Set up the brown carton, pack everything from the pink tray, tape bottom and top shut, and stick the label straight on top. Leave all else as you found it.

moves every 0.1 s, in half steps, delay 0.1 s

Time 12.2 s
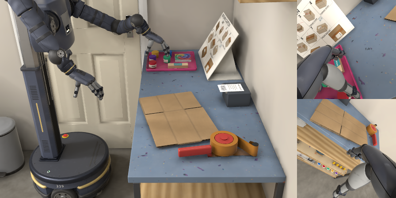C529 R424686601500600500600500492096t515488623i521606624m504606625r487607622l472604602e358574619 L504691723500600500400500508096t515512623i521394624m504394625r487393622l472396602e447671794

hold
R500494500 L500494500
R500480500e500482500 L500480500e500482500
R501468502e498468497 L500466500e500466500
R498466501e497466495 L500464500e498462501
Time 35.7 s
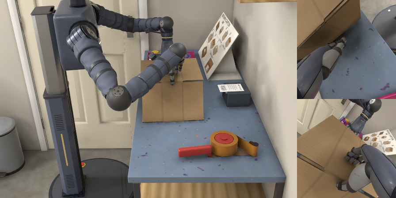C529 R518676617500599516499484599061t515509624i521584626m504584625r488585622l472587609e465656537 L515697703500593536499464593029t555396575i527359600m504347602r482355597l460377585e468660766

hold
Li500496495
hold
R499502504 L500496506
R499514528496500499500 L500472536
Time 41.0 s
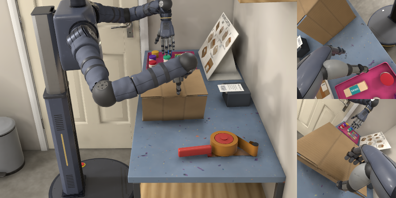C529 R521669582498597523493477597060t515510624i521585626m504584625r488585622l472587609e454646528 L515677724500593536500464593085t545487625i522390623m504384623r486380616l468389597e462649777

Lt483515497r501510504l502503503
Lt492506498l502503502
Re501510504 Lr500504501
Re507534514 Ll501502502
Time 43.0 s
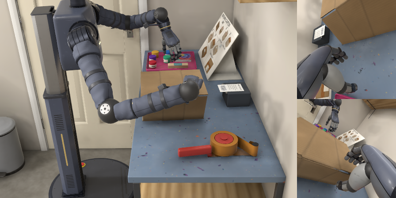C529 R535677576508582557526444578060t515509624i521584626m504584625r488585622l472587609e455674543 L523685696498599516445486582065t515493624i521412625m504414625r487413622l472410609e466661767

R537512460539524514500 L546526414473448514500t500494500i500503500m500501500
R531510460538520519500 L533526429472450518500t500498500m500502500l500501500
R527506461538518523500 L518526447469454519500t500496500i500503500m500502500
R518508466536514526500 L504522463465456521500t500502500i500501500m500501500
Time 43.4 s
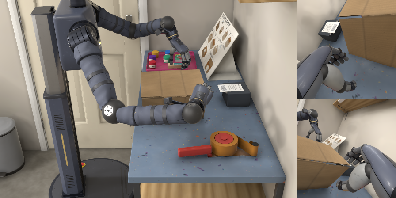C529 R541679569508566574544430557060t515509624i521584626m504584625r488585622l472587609e458675546 L530690680485599495422491562059t515489624i521415625m504415625r487415622l473413609e471667757

R507508472535512528500 L493522473460458520500
R496512476535510532500 L483520481458462519500
R489516481533508535500 L476520487455464518500
R481522488530506536500 L473518488453466516500
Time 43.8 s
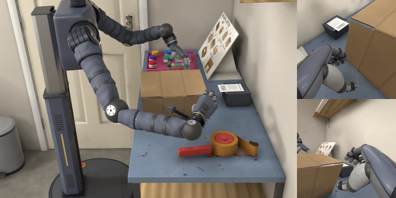C529 R542680563502543590567432531060t515509624i521584626m504584625r488585622l472587609e459677548 L527695673478587456407494536059t515490624i521416625m504416625r487415622l473413609e460679756

R473526497528504539500 L473516490453468516500
R465528504527504541500 L474516492450472515500
R460532512525504542500 L474516492448474516500
R452538519523504543500 L475514490448474514500
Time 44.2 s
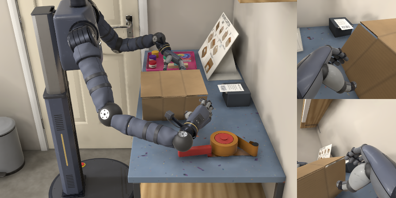C529 R536685563495526596584448518060t515509624i521584626m504584625r488585622l472587609e453681549 L522697670481566427402493519059t515491624i521416625m504416625r487415622l473413609e448687756

R448542527521504543500 L478512486448476514500
R447544535519506544500 L482512485446478515500
R445544544518508545500 L488512483445480513500
R452540551517510543500 L489512481445480513500
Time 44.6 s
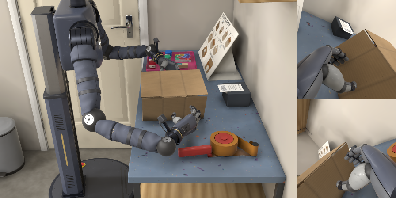C529 R523695571494507600598481507060t515509624i521584626m504584625r488585622l472587609e431689551 L519698666492525404401487504059t515491624i521416625m504416625r487415622l473413609e427697750

R461532554514512540500 L493510481447482512500
R478516535509508525500 L496508489467488507500
R491504511503502509500
R500502500501500502500
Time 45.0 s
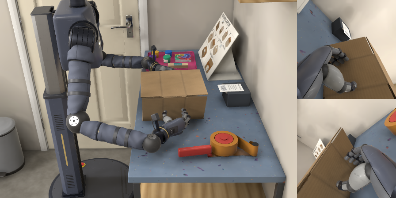C529 R518698578499500600600500501060t515509624i521584626m504584625r488585622l472587609e420690554 L518699663501500400401483499059t515491624i521416625m504416625r487415622l473413609e420701743

hold
L499500498
hold
Le497502492
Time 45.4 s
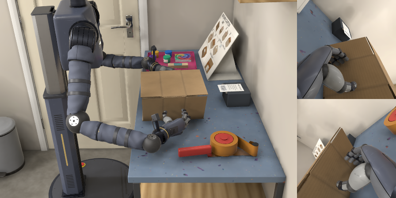C529 R518699578499500600600500501060t515509624i521584626m504584625r488585622l472587609e420690554 L518699663501500400401483499059t515491624i521416625m504416625r487415622l473413609e420701743

Le490510470
Le482518449
R500500500 Le481518439
Le485514446
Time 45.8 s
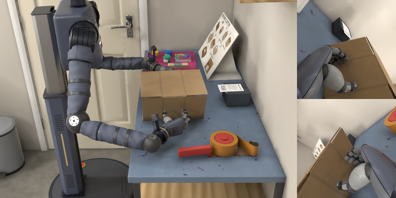C529 R518699578499500600600500501060t515509624i521584626m504584625r488585622l472587609e420690554 L518699663501500400401483499059t515491624i521416625m504416625r487415622l473413609e417704733

hold
hold
hold
R501500516 L501498485e506498504
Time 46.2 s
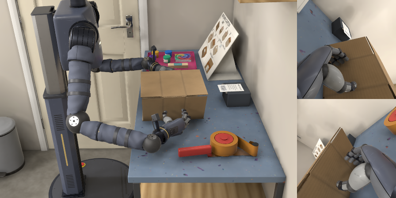C529 R518699578499500600600500501060t515509624i521584626m504584625r488585622l472587609e420690554 L518699663501500400401483499059t515491624i521416625m504416625r487415622l473413609e416705730

R502500529 L500498468e513498508
R500500532 L500500468e511498502
R498500526 L498502475
R499500522 L497504478
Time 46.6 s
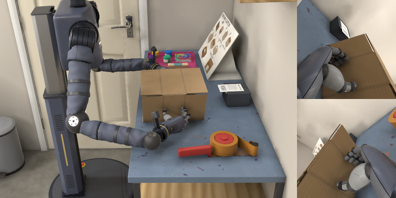C529 R518698583500500600600500500060t515509624i521584625m504584625r488585622l472587609e419691555 L518698658501501400401483498059t515491624i521416625m504416625r489417621l473413609e418704731

R500498517499498504500 L495500479499504504500
R501474516498496520500i500499500 L497474484499504522500r499497501
R505446520500496536500 L495448491499502539500m498498502r499499500
R508434529501494544500 L494434502497498547500m498498502
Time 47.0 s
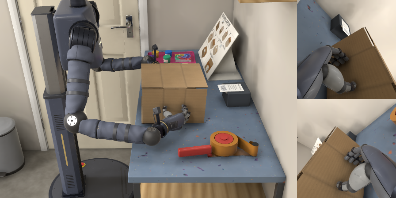C529 R519693584499500600599513501061t514508624i521584625m504584625r488585622l472587609e417687550 L518693658502501400405470498059t514490624i521416625m505417625r487415622l473413609e420704732

R509440539499492547500t501502500 L494438513498496549500r500501500
R514450546498492549500t501502500e528426427 L494448519497494547500t502501500m499498501
R518460551498490549500m500500501e545424434 L495458523497492547500m499497501
R520466557497490547500t500502500e559428446 L495464527497492547500m500497501
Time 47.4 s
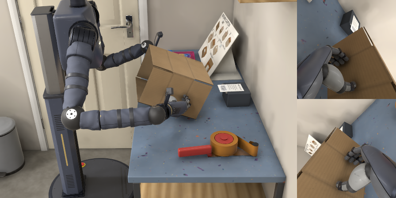C529 R522682591494500600588547506061t515508624i521584625m504585625r488585622l472587609e423672535 L518682664507500400421439494059t514490624i521416625m503417625r487415622l473413609e425703733

R521470560497488546500t500503500e570436459 L494470532496492548500t502501500
R520478563497488546500m500499501 L494476532495492548500t503501501m500496501
R522484562495488548500 L494482532493490547500
R521490560494488549500 L494488532493490547500t503502501
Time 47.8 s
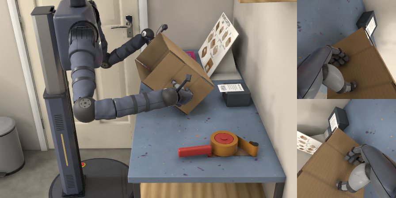C529 R527677601486500599567574510061t516509624i521585625m504585625r488585622l472587609e439661529 L517678674515501401447415492059t515490624i521416625m504417625r487416622l473413609e431701737

R519494561493488547500t499503501 L495494529491492548500m500496502
R518500559493488547500 L497500527491492548500
R517508555491490548500m500498501 L496506525490492546500m500496502
R513518550490490546500t498502500 L496518518490494546500
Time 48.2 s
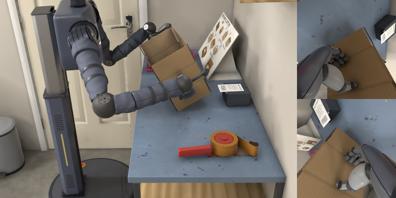C529 R531677609480500598541591509061t516509625i521584625m504585625r488585622l472587609e452661533 L516678682521501402475403494058t515489625i521416625m504416625r487416622l473413609e435700739

R509528545490492546500t498503500 L496528514489494546500m500495501e512500492
R504538537490494546500 L498536505489496546500t502504500
R502542529490496544500 L499540498490498544500e509496501
R499528522495498527500 L499528492493500528500e506492513
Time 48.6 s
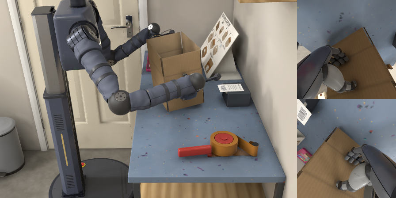C529 R534684615476500597508600502061t516509625i521584625m504585625r488585622l472587609e465663541 L516684687525501403509400502058t515489625i521416625m504416625r487416622l473413609e437699740

R498510518499498509500 L501510489t502505500e503494516
R494500513 L499500490t502505500
R496500508 L498498494
R500500494t499504499m501498500 L496498508
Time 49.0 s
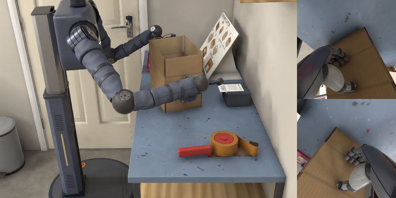C529 R534687615475500597500600500060t514509625i521584625m504585626r488585622l472587609e468664544 L515687687525501403517401504062t516492625i521416625m504416625r487416622l473413609e437698743

R504500482 L495498521t500502500
R504498482t500499500 L494500519t498498500m500501500
R501498491t501497500m500501500 Lt498497500m500503499
Lm500504499
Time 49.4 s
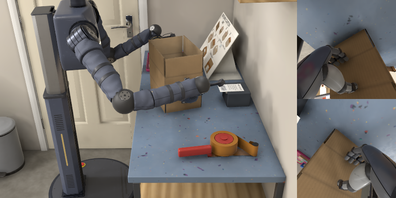C529 R534687613475500597500600500057t514511624i521584625m505583625r488585622l472587609e468664544 L515687690525500403517401504064t516493625i521416625m504413626r487416622l473413609e436697745

hold
R501496497 L501496504
R505478483 L496478518e503490520
R509460471499498498500 L492462532501502497500e504476549
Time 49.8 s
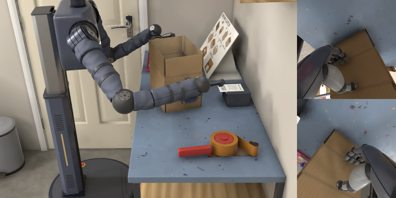C529 R535685611475500597500600500060t515510624i521584625m505584626r488585622l472587609e469663543 L514685692525500403517402504061t515491625i521416625m504416625r487416622l473413609e436697747

R519454483493488486500 L497474533506518481500e509472550
R529458505488478470500 L505494526510532463500e514478533
R546460516486472465500 L508506523512540456500
R558460514486470465500 L506508523514542455500
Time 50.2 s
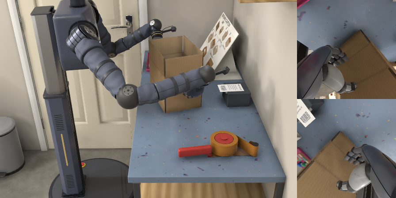C529 R541676610463512592518598495060t515509624i521584625m504584626r488585622l472587609e476658546 L514682697506504400494400496061t515491625i521416625m504416625r487416622l473413609e438691755

R568458512484472465500 L504508524516542454500
R570456512485472463500 L503508522515540452500
R572456511485472463500 L502508523516540454500
R572458511485472463500 L502508523516540454500
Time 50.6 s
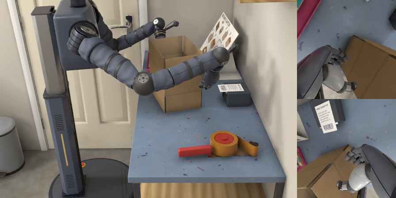C529 R555668612450533580545589492060t515509624i521584625m504584626r488585622l472587609e491649558 L513685703479519404459409491061t515491625i521416625m504416625r487416622l473413609e441688759

R566458513486472465500 L503508522516542454500
R556460515486472465500 L503506522516542454500
R544460517485470463500 L503506522518542454500
R529460517485470463500 L503506522518540456500
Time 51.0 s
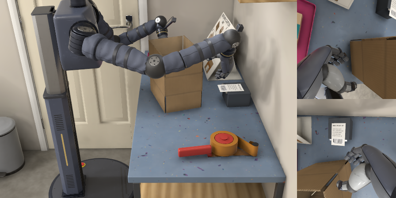C529 R567660615445555564568573496060t515509624i521584625m504584626r488585622l472587609e500637569 L513687708461541418430429498061t515491625i521416625m504416625r487416622l473413609e443684763

R514460521485472463500 L505506521517542456500
R500460523488472464500 L506506523517542456500
R485460524488472464500 L508502523517542456500
R469462526488470464500 L507502521517542456500
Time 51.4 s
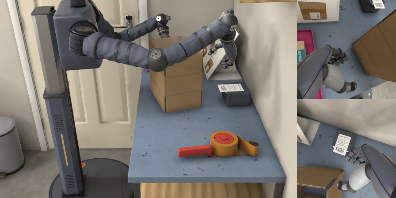C529 R568652619451574546585552507060t515509624i521584625m504584626r488585622l472587609e501634569 L515689714455564438413454516061t515491625i521416625m504416625r487416622l473413609e444681766

R453464529486470465500e481500462 L509502520517544456500
R441462531488470464500 L510500522517544456500
R429462533488472466500 L510498524515544457500
R419466534488472466500 L510498522515544457500
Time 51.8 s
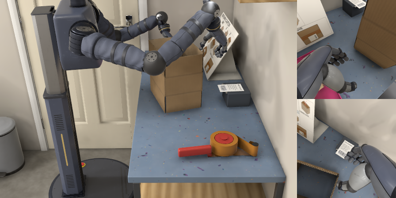C529 R559646624464588530593531521060t515509624i521584625m504584626r488585622l472587609e498634562 L517690719461582459410476538061t515491625i521416625m504416625r487416622l473413609e444679768

R415466536488470466500 L510498522515544457500
R416464533486470467500 L508498523515544459500
R421464534486470467500 L508496523515544459500
R429464533488470464500 L508494523515546457500
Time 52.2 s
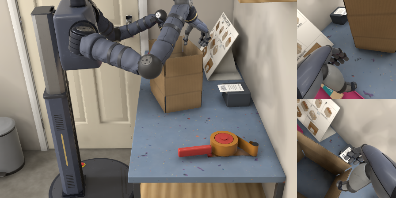C529 R539638631486598514591507541060t515509624i521584625m504584626r488585622l472587609e493634555 L520690725482597482426499567061t515491625i521416625m504416625r487416622l473413609e443676771

R440466529488470464500 L507492525513546457500
R454468526487472469500 L506492523512542462500e490498508
R474480515492482482500 L505496515509526476500
hold
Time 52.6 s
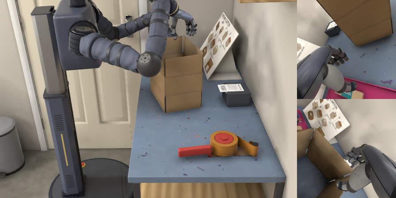C529 R530632636507600505582492557060t515509624i521584625m504584626r488585622l472587609e493632554 L522689730503600492448508585061t515491625i521416625m504416625r487416622l473413609e441675773

R502500499
L499500498500500500500
B499500501
B493500510
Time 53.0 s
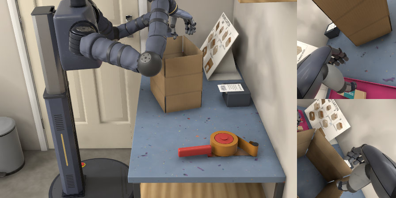C529 R530632636507600505581492558060t515509624i521584625m504584626r488585622l472587609e493631555 L522689730505600493450509586061t515491625i521416625m504416625r487416622l473413609e441675773

B482500527
R494498502 L495498504 B471499546
R489494505 B463498558
L491496505 B459498562
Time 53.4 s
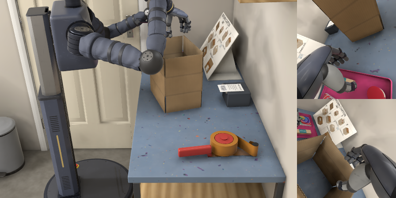C529 R524632647506600506575492565060t515509624i521584625m504584626r488585622l472587609e493631560 L506689740505600493442508581061t515491625i521416625m504416625r487416622l473413609e425675775

L496498501 B461498557
B468499547
B479499531
R508504497 L508502497
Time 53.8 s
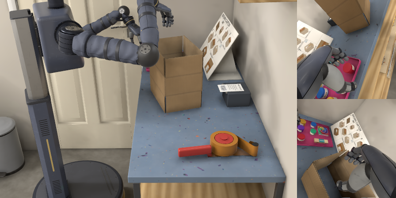C529 R506631664506600506563491577060t515509624i521584625m504584626r488585622l472587609e492631576 L473688753507600494429509570060t515491625i521416625m504416625r487416622l473413609e385675774

R508504497 L510504497
hold
L502500500
hold
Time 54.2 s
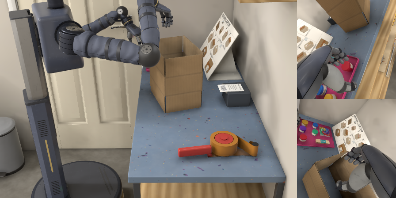C529 R507632664505600506563492577060t515509624i521584625m504584626r488585622l472587609e492631576 L475689753506600494429508570060t515491625i521416625m504416625r487416622l473413609e385675773

hold
hold
hold
hold
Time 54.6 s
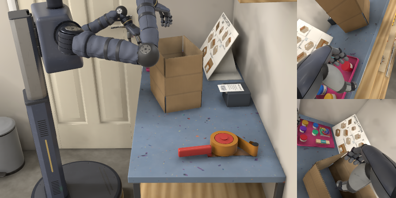C529 R507631664505600506563492577060t515509624i521584625m504584626r488585622l472587609e492631576 L474689753506600494429509570060t515491625i521416625m504416625r487416622l473413609e385675773

hold
Lt501499500i500499500
Lt518490501i500489499m500495501r500498500
Lt545467492i502471493m500476501r500488500l498496499
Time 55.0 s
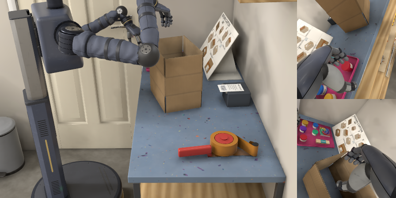C529 R506631664505600507563492577060t515509624i521584625m504584626r488585622l472587609e492631576 L474689753506600494429509570060t516491625i521415625m504416625r487416622l473413609e385675773

Lt554443476i504452480m500451492r498466495l495489496
Lt535429459i505458479m500446483r496450482l491474486
Lt498432455i504471480m501462481l490469478
Lt488459470m501483488r497474482
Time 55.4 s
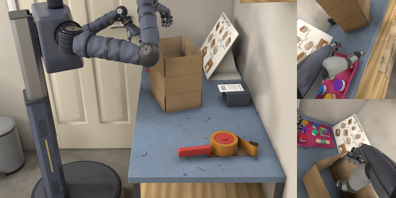C529 R507631664505600506563492577060t515509624i521584625m504584626r488585622l472587609e492631576 L474689753506600494429509570048t575428596i526366606m504362616r485374613l466395601e385675773

Lt484481487i501493493m500490491r499488490
Lt491495499r499493493l499496495
R501500492502496504500t500495500i500505500m500505500r500504500l501501500 L502496494500502500500t494497500m500494495
R508504465513484515500t500487500i500513500m500513500r500513500l500511496 L512478467504512502500i500500499
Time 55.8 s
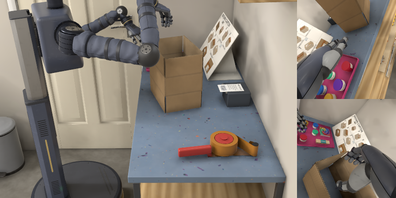C529 R507631664505600507563492577060t515509624i521584625m504584626r488585622l472587609e492631576 L474689753506600494429509570030t558397575i527356597m504348604r483356598l461378586e385675773

R515506433524468526500t501481500i500520499m500521500r500519500l500515494 L524460438506522502500i500499498
R529506398526458526500t501484499i500516499 L529450426508522503500i500500499m500499499
R536504379520452523500t500490498l499509496 L529446428508520503500m500501500
R536504381513446515500t500496499r500504500 L527444434508518503500t501500500i500501501
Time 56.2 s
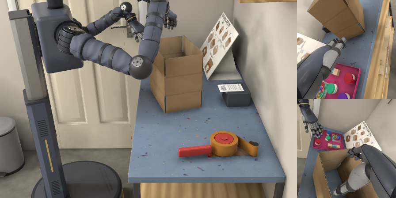C529 R510632648485597520544489589096t515490624i521605624m504605626r488604622l473601604e485638562 L479680741504600498439504580030t556396575i527356596m504346602r482355597l461377585e396673772

R533506393511442509500 L526442440506518506500
R528520412512442501500r500502500 L528442444506518506500m500499499
R523536430513444491500i500501500 L530442440506518506500t497499500e579452480
R513558455519454479500 L529442434506522506500e575438485
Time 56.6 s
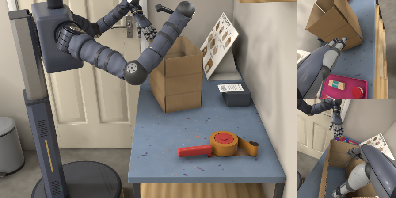C529 R517636626473594520500479598096t515488623i521605624m504606626r487607622l472603603e480642557 L486667726500600504453496588029t556396574i527357597m504346602r482355597l461377585e418664768

R500572478524466472500 L527448434508526505500t500500499e571428485
R493574492526480470500 L525472432510530505500t501500500e565438477
R494560498524492472500 L522492436508530505500e552450474
R498536500513498483500 L513500461504518504500e529472484
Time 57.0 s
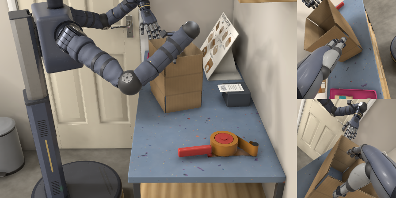C529 R518651623489593535478464591096t515488623i521606624m504606626r487607622l472603603e472651551 L492660712496599512473488595029t556396574i527357597m504346602r482355597l461377585e432650763

L505500490502506500500
hold
R498498504500500500500
hold
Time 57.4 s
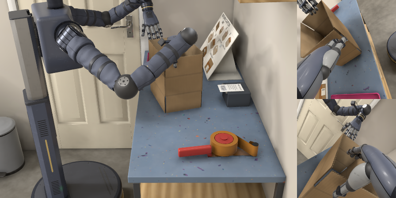C529 R518652624491593536477463590096t515488623i521606624m504606626r487607622l472603603e471652550 L492660711497599513475487596029t556396574i527357597m504346602r482355597l461377585e433649763

hold
hold
hold
hold
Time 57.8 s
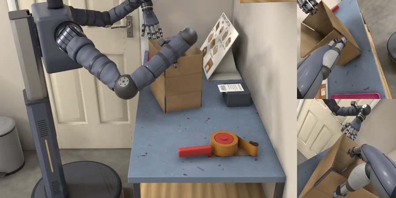C529 R518653623491593536477463590096t515488623i521606624m504606626r487607622l472603603e471652550 L493660711497599513475487596029t556396574i527357597m504346602r482355597l461377585e433649763

hold
hold
R495502516 L503502482498500500500
R490502533 L508504465
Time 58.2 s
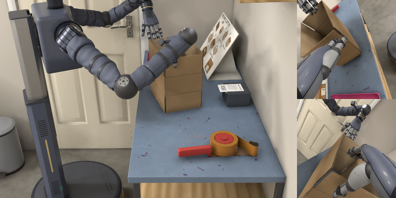C529 R518653624491593536477463590096t515488623i521606624m504606626r487607622l472603603e471652551 L493660710497599512475487596029t556396574i527357597m504346602r482355597l461377585e434649762

R489504541498500500500 L509506461496500498500
R491504539496500498500 L509506463494500498500
R491506539496500498500 L507512463494500498500
R491512539496500500500t500504502 L510518465494500498500
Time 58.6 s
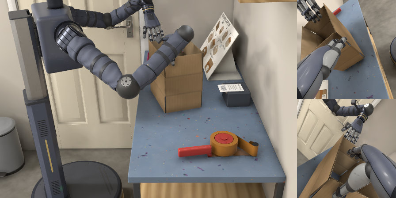C529 R515654633492594533477466591096t515482621i521606624m504606626r487607622l472603603e473653554 L495661702498600508475491596028t556396574i527357597m505349605r482355597l461377585e436651758

R491516539496500500500t500508503 L508526465494500498500m499497496
R493522539t500511504 L508532469494500498500m499496495
R493526537498500498500t501513505 L506538477494500498500
R492530535498500498500t500513505 L505542486494500498500m499496496
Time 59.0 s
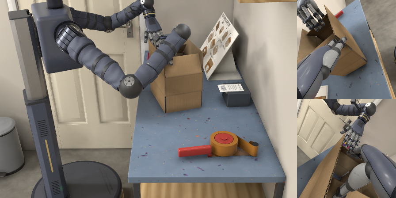C529 R514657639492595531477468592096t515481621i521606624m504606626r487607622l472603603e475655556 L496666696499600504475496597028t556396574i527357597m505349604r482355597l461377585e436654756

R492534531498500500500t501514505 L501542492494500498500m498497497
R494536528498500500500t501514505 L500540496496500498500m498497497
R494538525498498500500t501513504 L500538500496500500500m498499499
R495540518496500498500t501511503 L500534504498500500500
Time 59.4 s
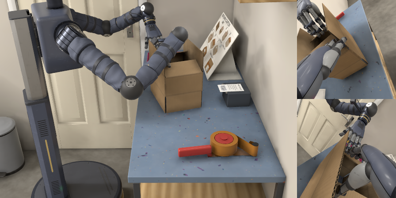C529 R512663645493596527476472593096t515488623i521606624m504606626r487607622l472603603e475657559 L497674694501600498475502597031t555396574i527357597m504343597r482355597l461377585e433660756

R497536514484500497500 L500524504500500500500m499503504
R499528510474500494500 L500514502m499505506
R501522508474500494500t500503501 Li500500501m499506508
R498522506476500494500t500501500m499501500 Li499500500m499506508
